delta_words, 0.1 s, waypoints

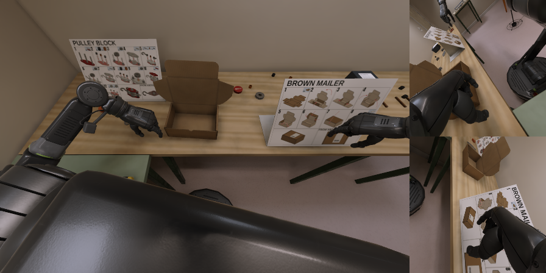R 483 418 232, 13 98 14, -81 2 59, 38, tips 16 10 125, 16 83 126, 7 43 74, -10 40 66, -21 39 60. L -217 471 283, 0 100 -1, -100 0 6, 40, tips 15 -9 124, 15 -85 125, 7 -43 74, -10 -40 66, -21 -39 59. Base. Head 14 59. Camera 594, 0 86 51, 100 0 0

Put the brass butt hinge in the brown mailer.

R right 66 down 14 near 23 cw 1 close 1t500500500i500500500m500499499r500500500l500500499 L away 1 tipright 1 open 1t500500500i500500500m500500500r500499499l500500500 B500500500 E500500
